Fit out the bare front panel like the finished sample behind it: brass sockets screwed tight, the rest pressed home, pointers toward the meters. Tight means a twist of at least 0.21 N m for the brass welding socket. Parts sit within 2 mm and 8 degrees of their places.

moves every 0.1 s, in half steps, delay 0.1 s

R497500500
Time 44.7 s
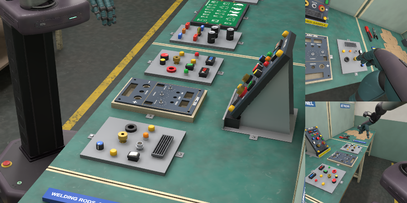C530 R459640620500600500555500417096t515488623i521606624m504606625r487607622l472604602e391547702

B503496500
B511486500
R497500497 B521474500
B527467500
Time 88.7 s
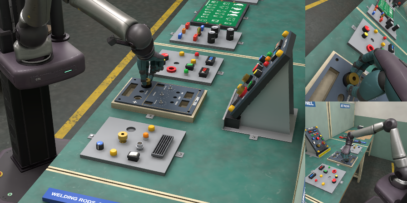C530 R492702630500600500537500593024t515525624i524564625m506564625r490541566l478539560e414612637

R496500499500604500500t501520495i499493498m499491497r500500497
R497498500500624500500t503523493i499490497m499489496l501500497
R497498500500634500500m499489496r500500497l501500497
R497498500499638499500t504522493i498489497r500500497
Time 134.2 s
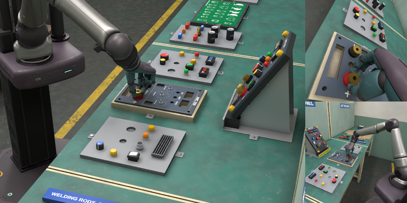C530 R485702610500600500560500580021t515528624i524564626m506563625r490540565l479539559e409613633

R497500500500630500500t502520494i498488496m500489496r500500497
R497500500500636500500t502521493r500500497l501501497
R496498499499638499500t503523493i498488496m499489496r500500497
R494498500499630499500r500500497l500500498
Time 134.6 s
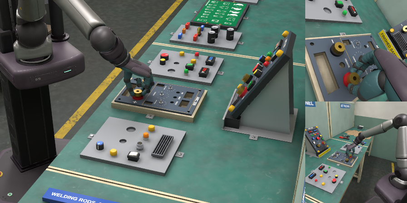C530 R485702610499600500599501513019t514528624i524563625m506562625r490540561l479540555e402601650

R494498500499612499500r500500497l500500498
R497500500499594499500m500489495l500500498
R497500500499582499500
R497500500499576499500i497488496r499501498l500501498
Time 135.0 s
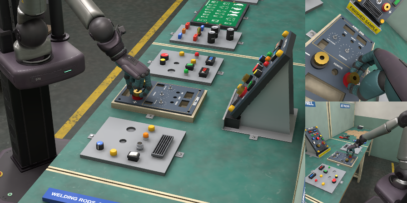C530 R485702610499600501590501457019t515528624i525563625m506562625r491540558l479540553e405597664

R497498503499572499500e544498578
R497498503499570499500e548504577
R499498501499570499500t503523492r500502499l500501499e551508574
R499500501499576501500e560514576
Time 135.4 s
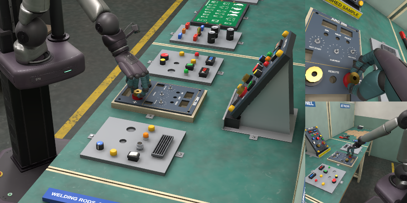C530 R485702610500600501567500426019t515528624i524563625m506562625r490541556l478541551e412597675

R497500500499584501500
R497498500497590503500
R497498500496602502500
R497498500496618502500
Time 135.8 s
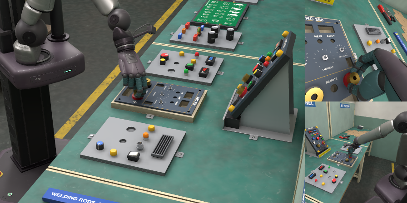C530 R485702610500600502532501405019t515528624i524563625m506562625r490542556l478542551e419600684

R499498501496630502500
R499496501499636501500
R499498501499638501500m500490496
R499498501499638501500
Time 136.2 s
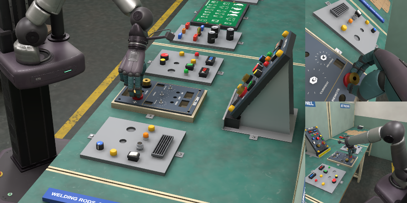C530 R485702610501600500464501407019t515528624i524563625m506562625r490542556l478542551e436610696

R499498501500638503500
R500498500501636501500
R500498500501622501500
R500498503501602501500
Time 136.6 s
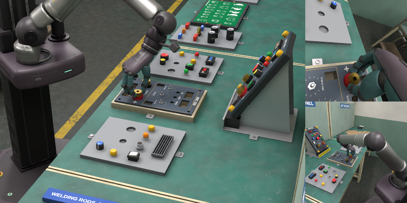C530 R485702610501600499410501456019t514528624i524562625m507562625r490542556l478542551e452624692

R499498501501570501500
hold
hold
hold
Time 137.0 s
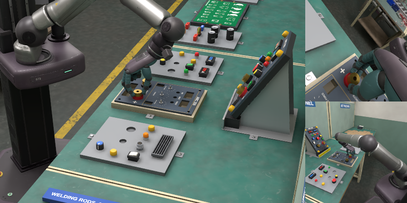C530 R485702610500600499400500492019t514528624i524563625m507563625r490542556l478542551e459631683

Rt506524492
hold
hold
R500496500t504520494i498490497m499491497
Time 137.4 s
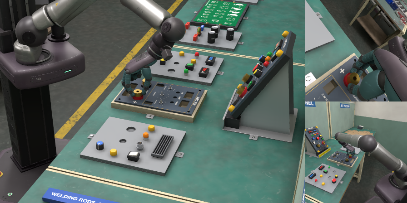C530 R485702610500600499400500494019t515528624i524563625m507563625r490542556l478542551e459632683

R500494500500498500500t502509498i499496499m500496499
R499494499500478500500t500499500i500501500m500501500
R497496500500452500500t500497500i500502500m501503500
R497496500500418500500t500495500i500504500m500504500
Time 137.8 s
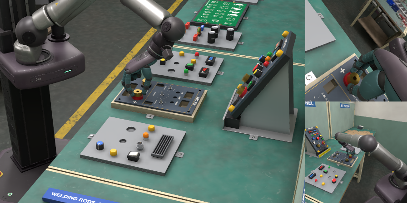C530 R485702610500600499401500485024t514526624i524565626m506565626r490542556l478542551e458630684

R499498501501390501500t500494500i500507500m500507500r500500503l500499503
R497498503501372501500t500497500i500505500r500499503
R497498503499364501500m500503500r500498507l501498506
R497498503499362501500t501501500r500500504l500499503
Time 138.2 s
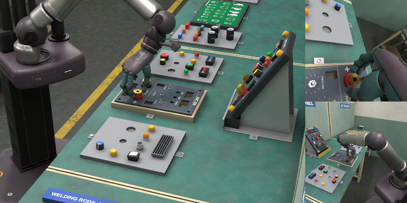C530 R485702609501600500423501436034t514522624i524570626m506571626r490542559l478541553e451623692

R497498503499360501500r500500504l500500503
R499500504499360501500r500500502l500500502
R499500504500362500500r500500502
R499500504499374499500r500500502
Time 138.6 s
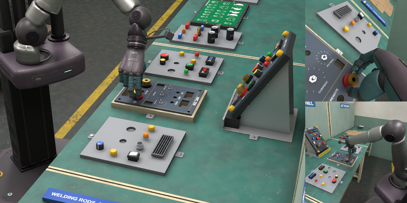C530 R485702609500600501497501400033t515523624i523571626m506571626r490541564l478540558e430606693

R499500504499388499500l501500501
R500498503499400499500r500499501
R499496501499412499500r500499501
R497494500499420499500l500499501e432480424
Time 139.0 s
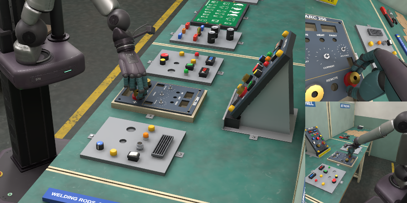C530 R485702610499600501548502412033t515523624i523571626m506571626r490541565l479540559e419599684

R496494499497426497500
R499494499499428499500e449494432
R497494497499428499500
R499494499499426499500e460504432
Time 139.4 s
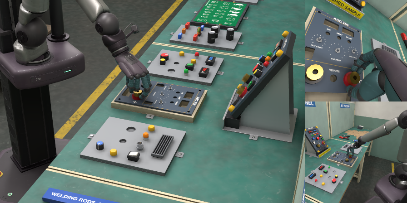C530 R485702610499600500579501438033t515523624i523571626m506571626r490540566l479539560e409597671

R499496499500424497500
R499496501500416497500
R500496500500398497500
R500496500500380497500
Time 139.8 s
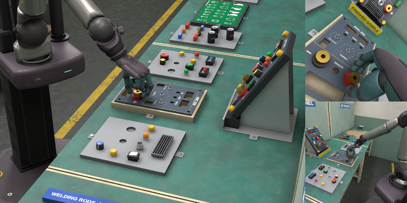C530 R485702610499600500597501476033t515523624i523571626m506571626r490540566l479539560e403598660

R499496499500368497500e507546394
R499496499501362499500
R496498499501362499500
R494500500501370499500t500505500i500494500m500494500
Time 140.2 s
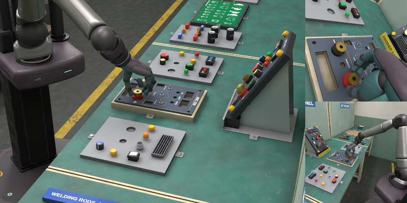C530 R486701610500600499589500546033t515523624i523571626m506571626r490540566l479539560e403604645

R491502497501388501500
R493502499501416501500t500505500i500493500m500494500
R496502499501450501500t500505500i500493500m500494500
R497502500500486500500t499499500i500498500m500494500
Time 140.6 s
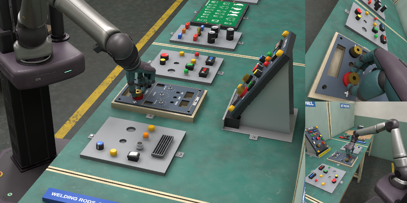C530 R485702610501600500547500589023t516527625i524565626m506565626r490540566l479539560e410615631

R497500500499524501500t500507498i499494498m500496498l500500499
R497500500499560501500t501516495i498491496m499493496r500500497l501500498
R496500499500594500500t502525492i498488496m499490495l501500497
R496500499500618500500t503523492i498488496r500500497
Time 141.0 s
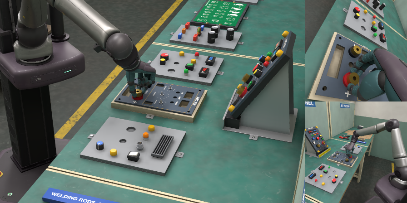C530 R485702610500600500560500580020t515528624i524564625m506563625r490540564l479539558e409613632

R496498499500632500500i498487496r500500497l501500497
R497498500500636500500m500490496r500500497
R497498500499638499500t502522493r500500497l500501498
R496498499499628499500r500500497l500500498
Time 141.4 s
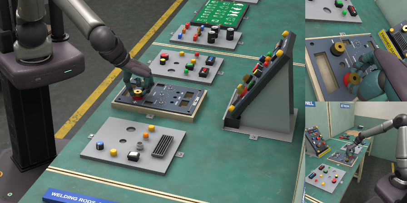C530 R485702610499600500598501522019t515529624i524563626m506563625r490540561l479539555e402604645

R496498499499610499500
R496498499499592499500r500501498l500501498
R497498500499580499500
R497498500499574499500
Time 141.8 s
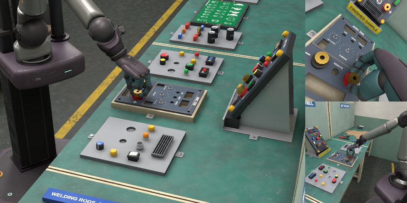C530 R485702610499600501593501463019t515529624i524564626m506563625r491540558l479540553e403598660

R497498500499572499500r499501499l500501499e544496578
R497498500499572499500e548502577
R497498500499572499500
R497498500499576499500r500501499l500501499e558514575
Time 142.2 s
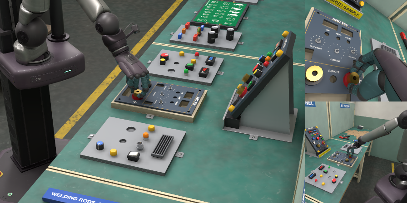C530 R485702610500600500571501430019t515529624i524563626m506563625r490541557l478541552e409597672

R497498500500582500500
R497498500500590500500
R497498500499602501500
R497498500497618500500
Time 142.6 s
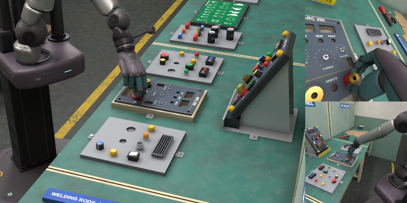C530 R485702610500600501534501406019t515529624i524563626m506563625r490542556l478542551e419599684

R497498500497630500500
R497498500497636500500
R497498500499638501500
R499498501500638500500
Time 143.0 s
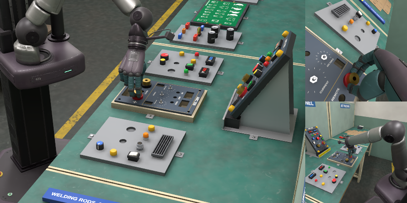C530 R485702610500600500457500410019t515528624i524563625m506562625r490542556l478542551e440613696

R499498501500638500500
R499498501501638499500
R499498501503626500500
R499498501503606500500t504524492r500501499
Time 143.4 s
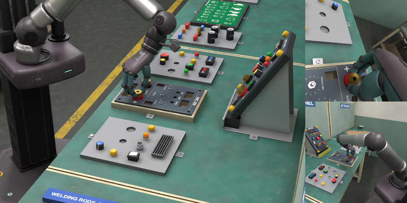C530 R485702610501600499407500462019t514528624i524563625m506563625r490542556l478542551e455626689

R499498501503574500500
hold
hold
hold
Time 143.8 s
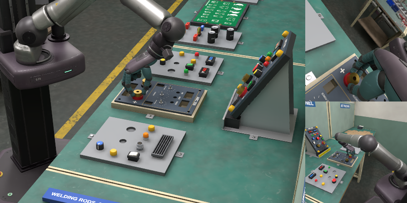C530 R485702610500600499400500492019t515528624i524563626m506563625r490543555l478542551e458631683

hold
hold
hold
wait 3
R499496501t503515496i499492498m500494498
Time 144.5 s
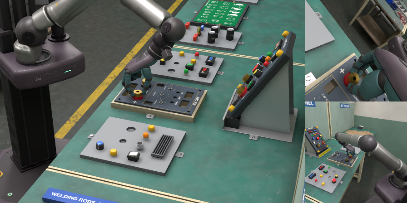C530 R485702610500600500400500494019t515528624i524563626m506563625r490543555l478542551e459632682

R499494501500496500500t501504499i500498499m500498499
R499494501500476500500t500498500i500501500m500501500
R497496500500450500500t499496500i499503500m500503500
R497496500500416500500t499494500i499507500m500507500r500500501l500500501
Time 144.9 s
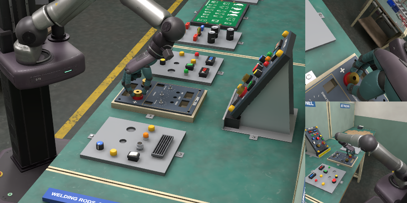C530 R485702610500600500401500487023t515527624i524565626m506565626r490543555l478542551e458631683

R497498500500388500500t500495500i500507499m500507499r500498504l500498504
R497498500500368500500t500498500i500504499r500497505l500499503
R497498500499358501500i500501500m500501500r500498506l500499504
R496498502499356501500
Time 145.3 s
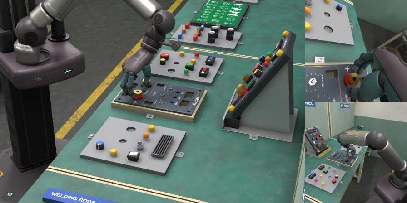C530 R485702610501600500425501434034t515522624i524571625m506572625r490540560l478541554e451622692

R497500503499354501500l501498504
R497500503500354500500r500500502
R497500503499358499500r500500502l501499503
R499500504499374499500r500500502
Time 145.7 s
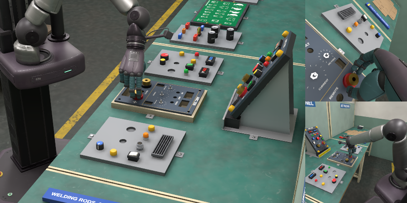C530 R485702609499600501504501400034t515522624i524571626m506571625r490540564l479539558e428604692

R499498504497390497500r500500502
R499496501497404497500
R497494500497414497500e426476421
R496494499499422499500
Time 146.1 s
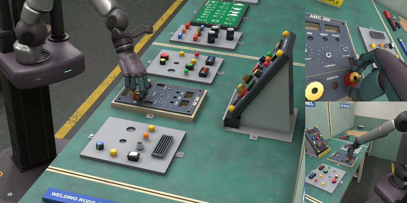C530 R485702610499600501558501418034t515522624i524571626m506571625r490540566l479539559e414598679

R496494499499426499500e443492426
R497494497499426499500e450496428
R499496499500424497500
R499496499500420497500
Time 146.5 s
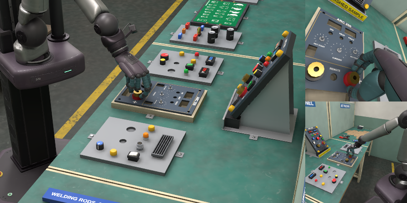C530 R485702610499600500585501448034t515522624i524571626m506571625r490540566l479539559e406597667

R499496499500416497500
R500494500500406497500e476520419
R500494500500388497500
R500496500500372497500
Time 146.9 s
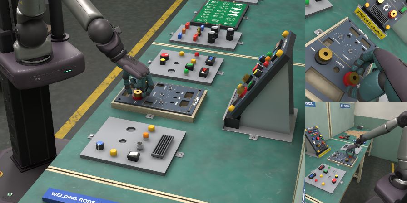C530 R485702610499600500600501495034t515522624i524571626m506571625r490540566l479539559e402600654

R497498500501362499500
R496498499501364499500t500505500i500494500m500495500
R494500500501382499500
R493500499500408500500t500505500i500494500m500495500
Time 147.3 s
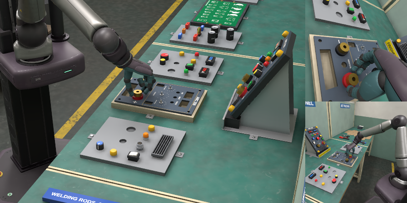C530 R486701610500600499583500556029t515524624i524568626m506568625r490540566l479539559e403606641

R496502499501444501500t500499500i500494500m500495500
Ri500494500m500495500
R497500500t500503499i500497499m500499499
Rt501515496i499493497m500495497r500500498l500500499
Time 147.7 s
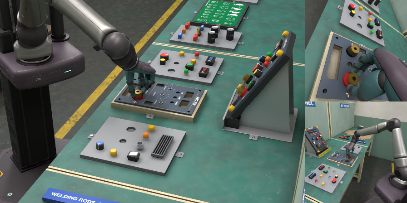C530 R485701610500600500561500579024t515525624i524564626m506563626r490540566l479539559e407612633

Rt502525492i498488495m500490495r500500497l500500497
R497500500500508500500t503527491i497485495m500487495l501500497
R497500500500528500500m500487495r500500497
R497500500500556500500r500500497l501501498
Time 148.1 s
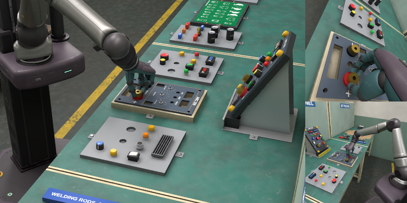C530 R485702610500600500564500577019t515529624i523563625m506563625r490540563l479539556e407612633

R497500500499588499500i498485495l500500498
R497500500499610499500r500500497l500500498e472444584
R497500500499624499500i498486495l500500498
R497500500500628500500r500501497l500501498
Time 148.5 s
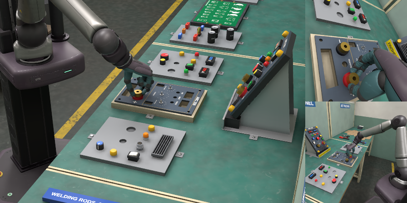C530 R485702610500600500594500534019t514528624i524562625m507563625r491540559l479539554e402604645

R496500499500624500500
R496500499499616499500
R494500500499602499500t505527490r499501499l500501499
R496500502499588499500
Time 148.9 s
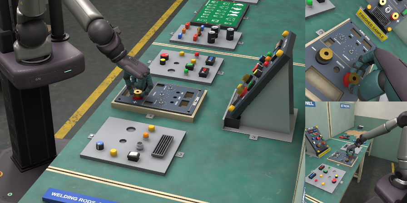C530 R485702610499600500595501470019t514529624i524562625m507563625r490541557l479541552e403598660

R497500500499576499500
R497500500499570499500t506526491r500501499l500501499e543498574
R497500500500570500500e547502572
R499500501500570500500e548506571
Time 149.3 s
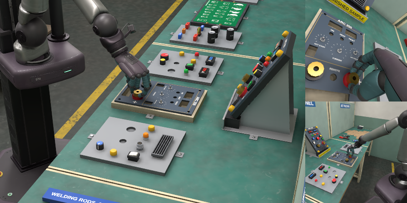C530 R485702610500600501575500434019t515529624i524563625m507563625r490542556l478542551e409597672

R499500501499572501500e553510570
R499500501499578501500
R497500500497594503500
R497498500497604503500
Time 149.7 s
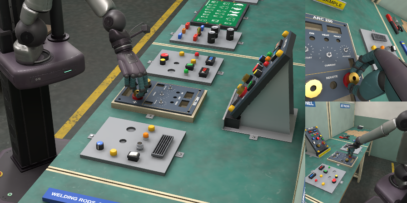C530 R485702610501600502541501409019t515529624i524563625m507563625r490542556l478542551e418599683

R499498501496600502500
R499498501496580502500
R499498501496552502500
R499498501499526501500
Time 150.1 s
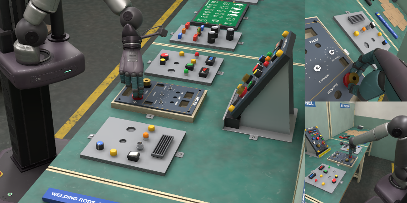C530 R485702610501600500498500400019t514529624i524563625m507563625r490542556l478542551e428604691

hold
hold
hold
R497498500500516500500
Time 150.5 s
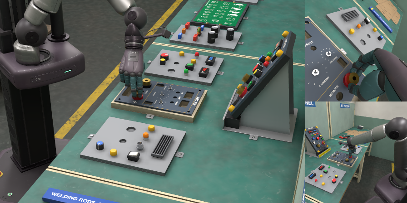C530 R485702610500600500491500400019t514529624i524563625m507563625r490542556l478542551e431606693

R497498500500534500500
R497498500500548500500t507526490r500501499
R499498501500552500500
R499498501500554500500
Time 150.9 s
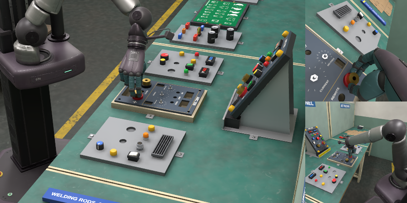C530 R485702610500600500474500403019t514529624i524563625m507563625r490543556l478542551e434608694

R497498500500552500500
R497498500500538500500
R497498500500522500500t508526490m498486493
hold
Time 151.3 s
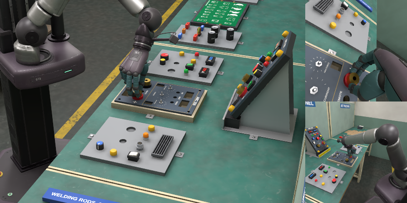C530 R485702610500600500451500413019t513529624i524562625m507564625r490543556l478542551e441613695

hold
Rt510526490m500487494
R497498500500502500500
R497498500500504500500
R497498500500516500500
R497498500500528500500
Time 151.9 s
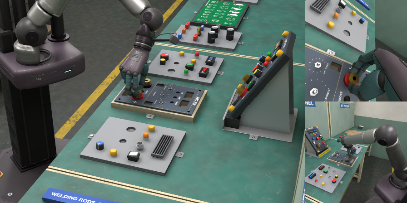C530 R485702610500600500448500414018t514529624i525562625m506563625r490543556l478542551e442614695

R497498500500538500500
R497498500500540500500
R497498500500532500500
hold
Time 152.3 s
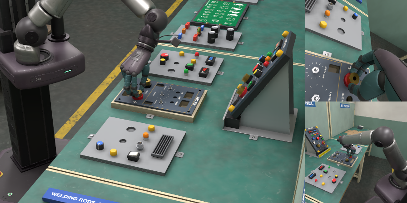C530 R485702610500600500433500425019t513529624i525562625m506564625r490543556l478542551e446618694

R496498502
hold
Rt512527490
hold
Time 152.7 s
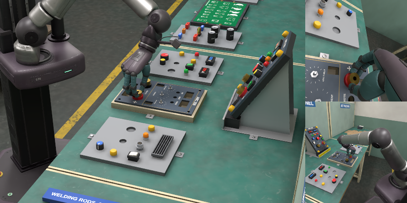C530 R485702610500600500430500429019t513529624i525562625m506564625r490543556l478542551e447618693

Rt509520493i497490497m499489496
Rt503507498i499497499m500496499
R496496502t500499500i500501500m500501500
Rt500497500i500503500m500503500
Rt500496500i500505500m500505500
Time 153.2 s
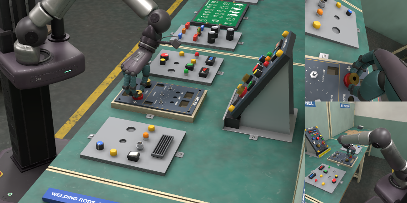C530 R485702610500600500429500429022t512527624i525563625m506565625r490543556l478542551e447618693

Rt502494500i499509500m500507500r500498504l500498504
Rm500505500r500499503l500499503
Rt502498501i499504500r500498507l501498506
Rr500499504l500500503
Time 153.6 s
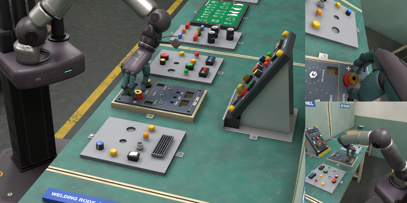C530 R485702610500600500429500430035t514521624i524572625m506572625r490541559l478541554e447618693

Rl500500503
Rr500500502l500500502
R497496500r500500502
R497494500r500500502
R497486500500498500500r500500502l501500501
